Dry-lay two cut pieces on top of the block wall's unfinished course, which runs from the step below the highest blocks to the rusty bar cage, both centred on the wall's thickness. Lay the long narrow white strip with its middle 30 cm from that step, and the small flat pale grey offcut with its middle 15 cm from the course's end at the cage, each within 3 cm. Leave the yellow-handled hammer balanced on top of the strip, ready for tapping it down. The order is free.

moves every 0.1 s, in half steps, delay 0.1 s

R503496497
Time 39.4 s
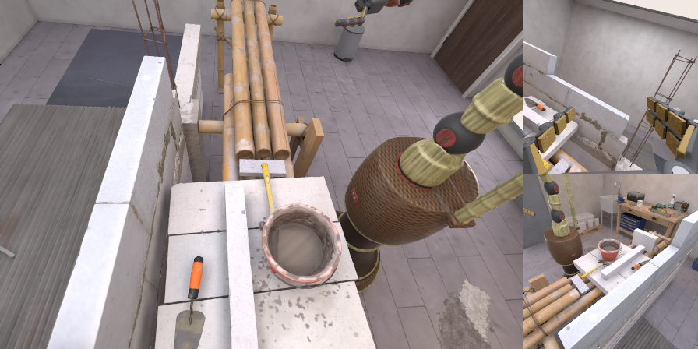C555 R557572451407507464464459584132e661513396

R500500489
R496506474500500500460
R491514454501498497460
R486520435500496496460
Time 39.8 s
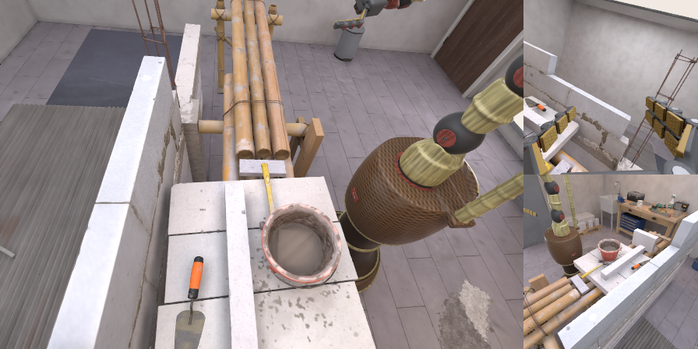C555 R556573448407507463464459584127e661513395

R482526419502494493460
R479532412502490489500
R479536405504486481500
R478538403506482476500
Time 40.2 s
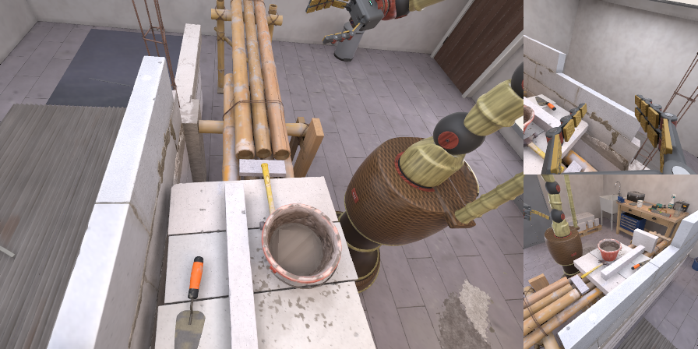C555 R551580431410514458457461581092e663512389

R477540400507480474500
R477540400507480474500
R477542402510480475500
R477542402510478475500
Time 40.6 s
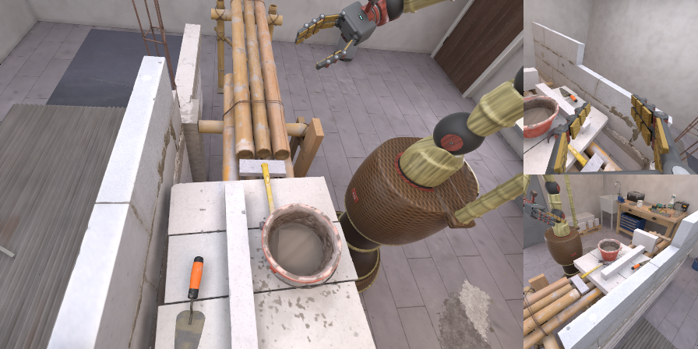C555 R545589410421531448439467572083e664512385

R477542402510478475500
R478542403510480477500
R478544403513480478500
R478544403514480480500
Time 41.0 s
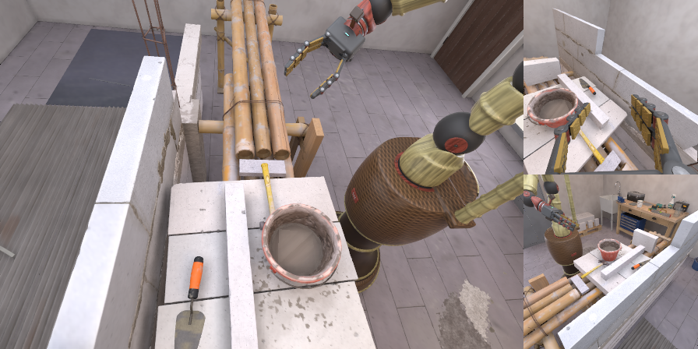C555 R540598390436548440424474560083e662512385

R478546403512480480500
R477546406513482482500
R477546406513482482500
R477546406513482484500
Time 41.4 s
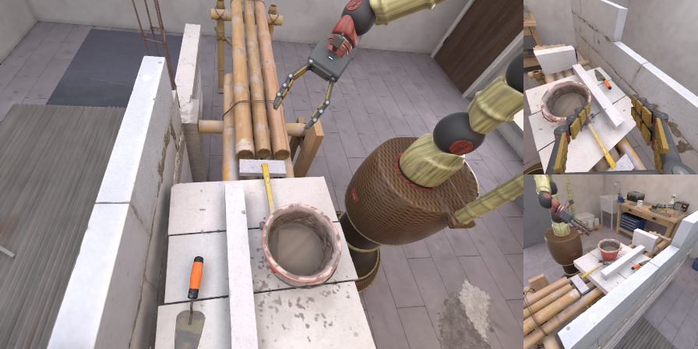C555 R534609369453562438414481547083e655512386

R477548406513482484500
R477550406512482487500
R476550409513482489500
R478550408513482489500
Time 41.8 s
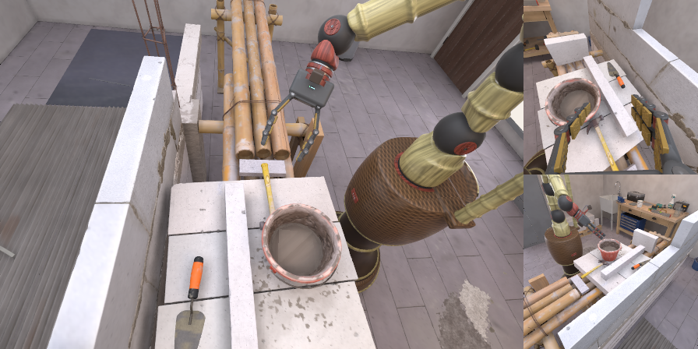C555 R529620350469573439406487533083e642514385

R476550409514482491500
R476552409512482491500
R476552411510484492500
R476552411510484494500
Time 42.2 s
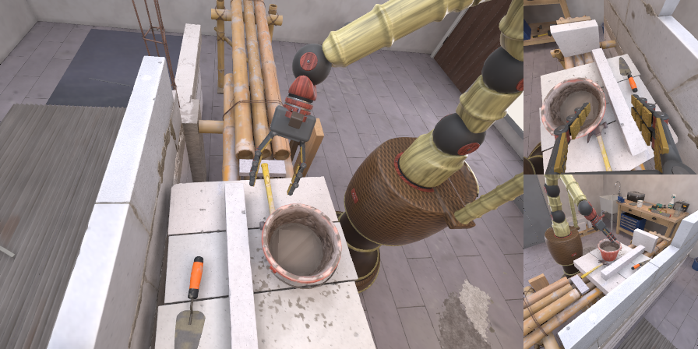C555 R523631330483580443402492519083e626519379

R477552412510484494500
R477552412509484495500
R477552412507484497500
R477554412507484497500
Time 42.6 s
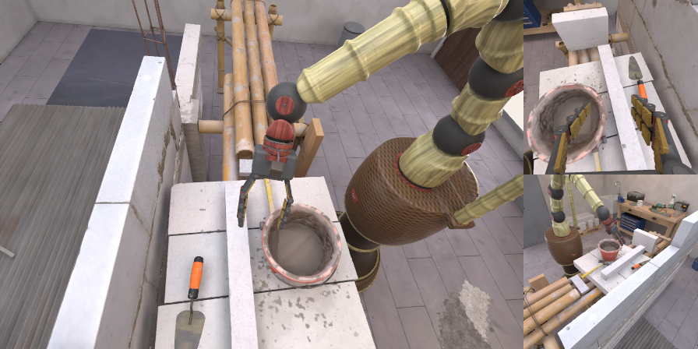C555 R518643311494585448400497507083e611527370

R478554414506484498500
R476554415504486499500
R475554413504488499500
R475554413504490499500
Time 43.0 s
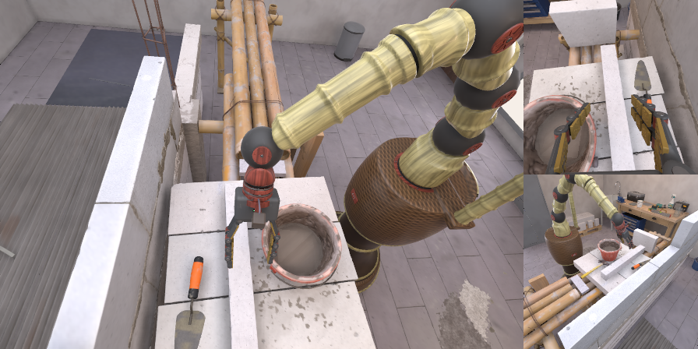C555 R513655292501588452400499495083e598538359

R477552419502494499500
R480548426498496501500
R485536444
R489524461
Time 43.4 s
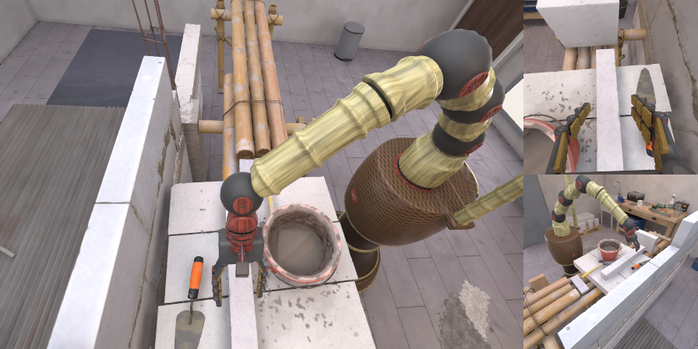C555 R508667275505589454401501490083e589551347

R495510481
R500500494
R501496502
R501496504500500500500
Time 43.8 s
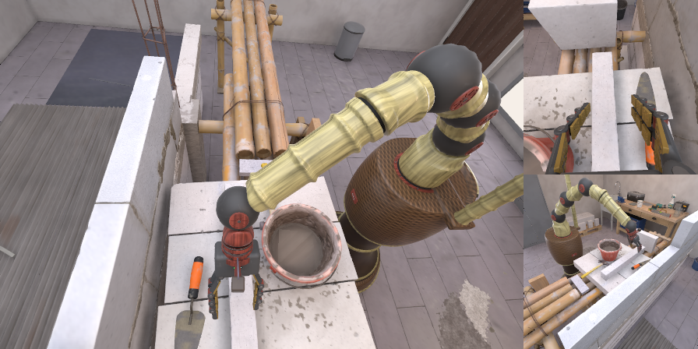C555 R506669271504588453400500490083e586556344

hold
hold
R506504504
R513516506
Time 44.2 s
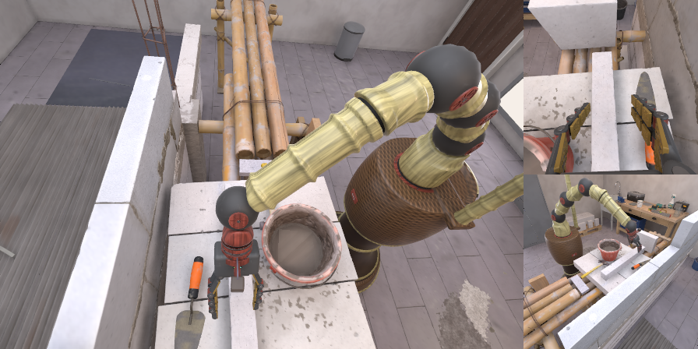C555 R506670271505588454400500490083e586556344

R520534512
R521550520500498500500
R514554527
R506550532
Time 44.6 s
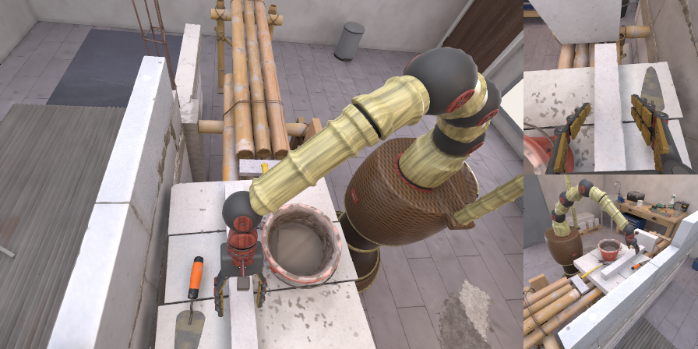C555 R510678273505588454401500489083e586557344

R501542536
R499538541
R496530545
R498528546
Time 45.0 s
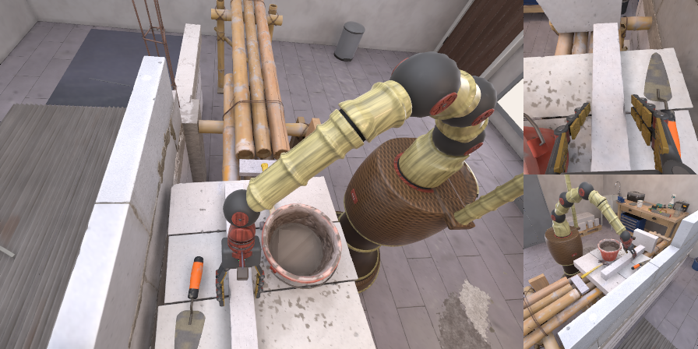C555 R509688281505588454401500489083e583561346

R497524548
R496518551
R496510545
R497506537
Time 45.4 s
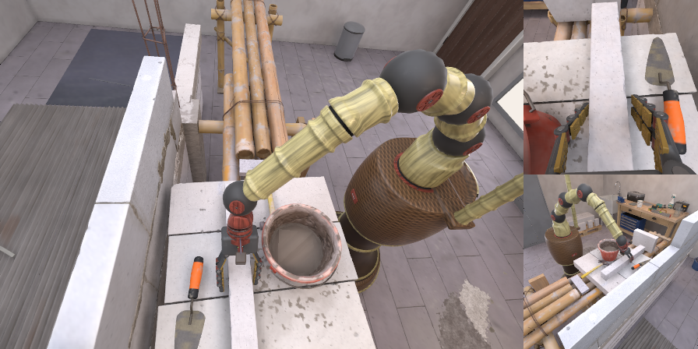C555 R508693291505588453401500489083e580563350

R499504530
R500502528500500500468
R500500522
hold
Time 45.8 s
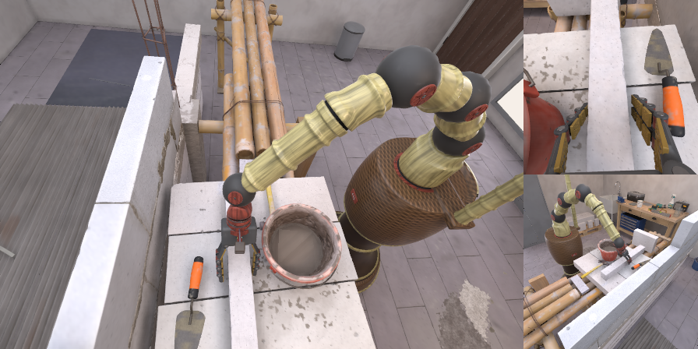C555 R508695297505588453401500489083e579563354

R501498504
hold
hold
hold
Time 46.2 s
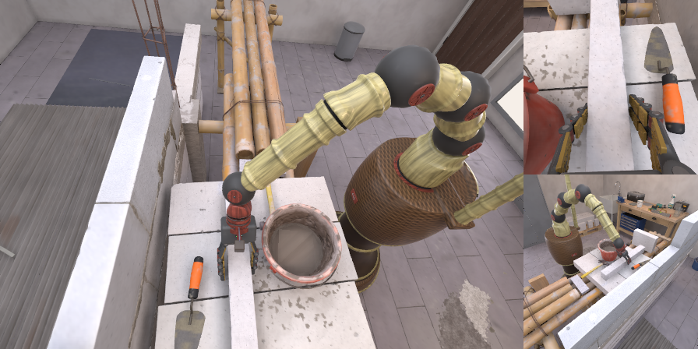C555 R508695297506588454401501489072e579563354

hold
R496496501
hold
hold
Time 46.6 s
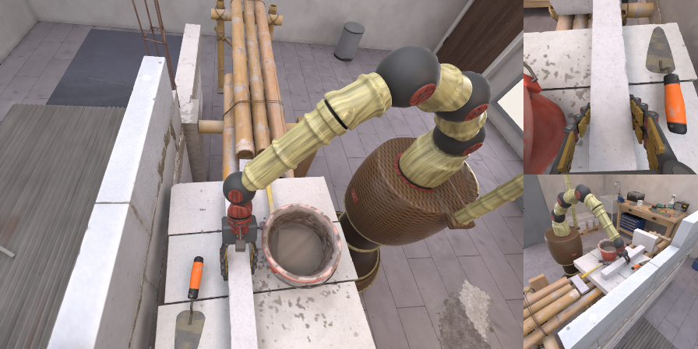C555 R508695297506588454401501489065e579563354

hold
R496490501
R496480501e490488497
R496464501e490474497
R498446501e495462498
R501430504e498458501
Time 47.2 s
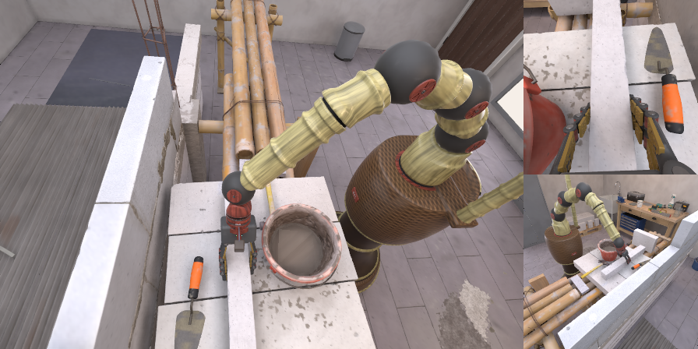C555 R507693297506589454401501490065e578560354

R506422504e498454501
R503416507e499452503
R500426504e496458501
R500438504e491466499
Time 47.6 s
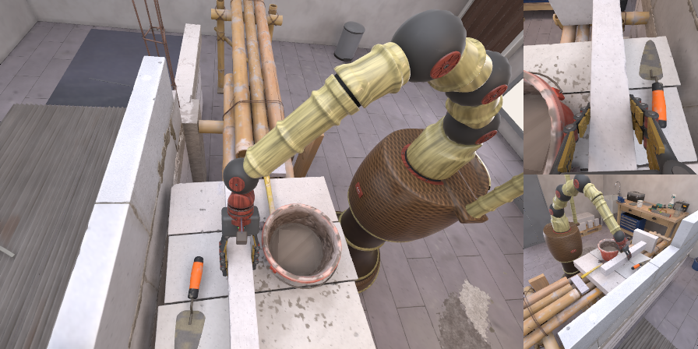C555 R508679298505589454401500490065e579548354

R501444504e491468499
R500444504e491468499
R500440504e491466499
R503442503e491466499
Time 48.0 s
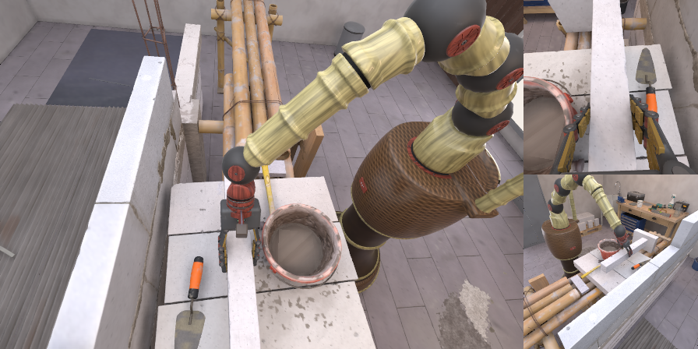C555 R507670297505589454401501489065e579538355

R501440504e491466499
R501442504e491468499
R501444504e491468499
R501442504e491468499
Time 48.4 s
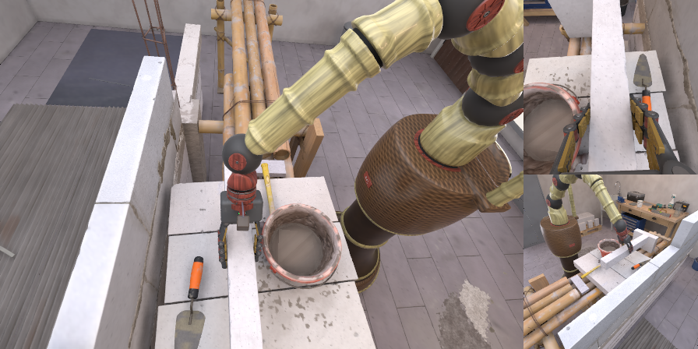C555 R507661297505589454401500489065e579529355

R501442504e491468499
R502442506e491468499
R504444505e491470499
R504446505e491472499
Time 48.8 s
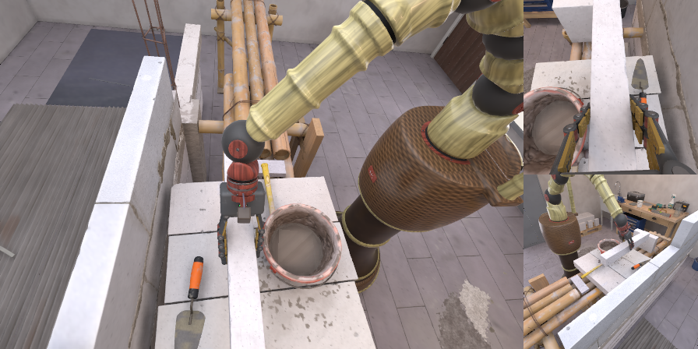C555 R507652297505589454401500489065e579520355

R501446504e491472499
R501452504e489476498
R501460504e486480497
R504472505
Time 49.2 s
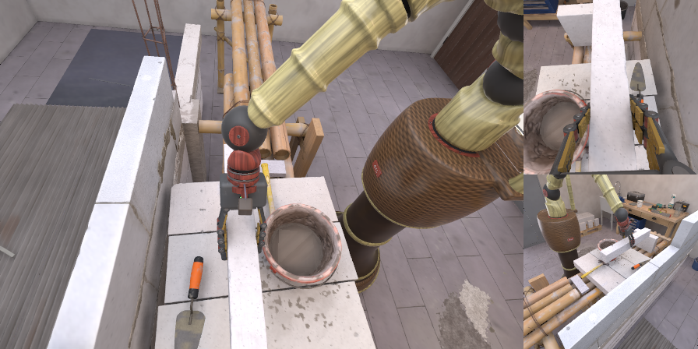C555 R507644297505589454401500489065e579511355

hold
R504488505498500501500
hold
R501482504
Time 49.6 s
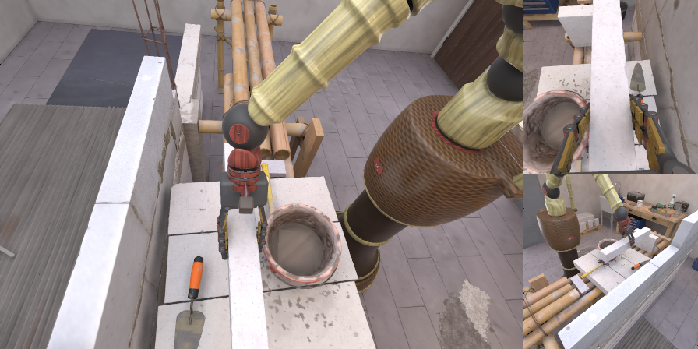C555 R507643297505588454401500489065e579509354

hold
R497482510
R488476520
R472466534497500503500
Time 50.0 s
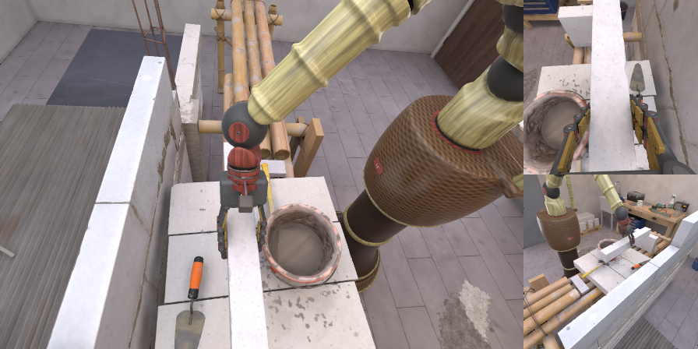C555 R507642298505588454401500489065e579509355

R455456550498502505500
R443450563498502507500
R433444571498504511500
R426442569498504516500
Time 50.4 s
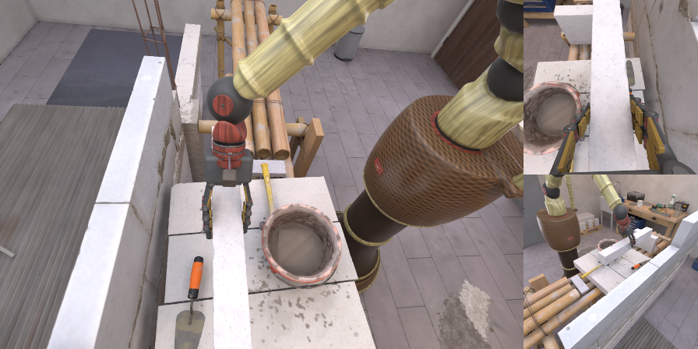C555 R496636308502588453401496489065e577508360

R421442567498504516500
R418444559499504515500
R413448553499502515500
R408452544498504516500
